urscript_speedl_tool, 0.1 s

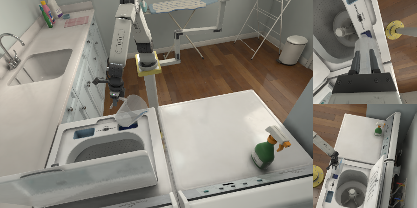R -259 587 630, -27 96 2, 10 1 99, 22. Camera 773, -7 70 71, 100 10 0

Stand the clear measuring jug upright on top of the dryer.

speedl(in_tool([-0.246, 0.017, -0.034, -0.01, -0.40, 0.18]), a=5)
rq_move(255)
